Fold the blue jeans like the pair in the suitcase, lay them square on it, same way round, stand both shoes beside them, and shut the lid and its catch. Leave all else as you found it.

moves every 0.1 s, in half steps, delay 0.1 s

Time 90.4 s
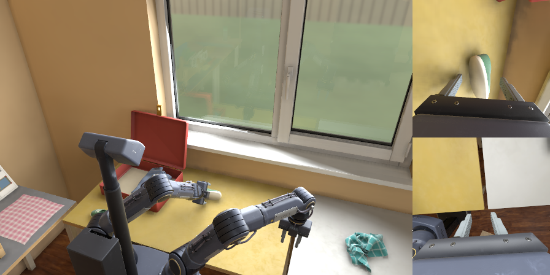C532 R576764479491599504592510462044e515694436 L495802598529567569526425561088e450712505

L492498484492500503500e489486504
L491500482492500503500e489486504
L491502482492500503500
L490504482491500503503
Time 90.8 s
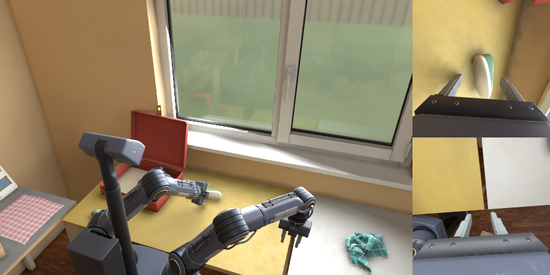C532 R576764479491599504592510462044e515694436 L493801595528571565528429565088e447708506

L490504482489500506500
L490502484491500505500
L491500486491500503500
L493500487491500503500
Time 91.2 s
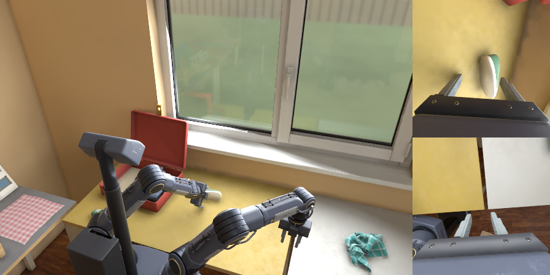C532 R576764479491599504592510462044e515694436 L492802591525576560530435570089e443704509

L495498493
L497498497498500501500
hold
hold
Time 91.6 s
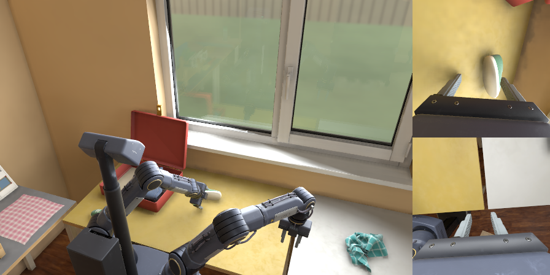C532 R576764479491599504592510462044e515694436 L491802590524579557531439573091e441703512

hold
hold
L506490504488498502500
L514482510478496504500
L511478519472494504500
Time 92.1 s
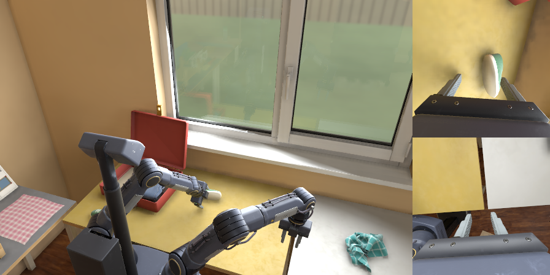C532 R576764479491599504592510462044e515694436 L492801590523582552531443576091e439702515

L509480525472494504500
L509482531470494504500
L509488533468494505500
L509494531467494503500
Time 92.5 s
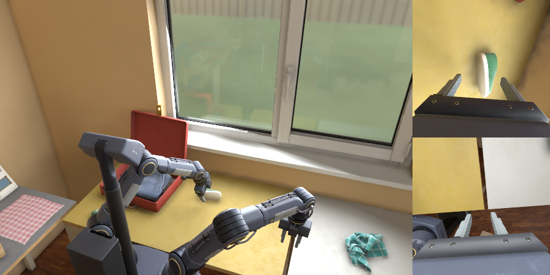C532 R576764479491599504592510462044e515694436 L495798596517593533529463588091e432702532

L508500529466494501500
L507508525466492501500
L506514523465492502497
L503520516468496505500
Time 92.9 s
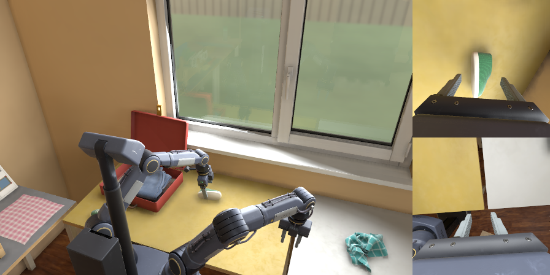C532 R576764479491599504592510462044e515694436 L497798603514599509524487596091e432712548

L501524510470498506500
L501524502472500506493
L497524499474500505486
L496522495479500505500
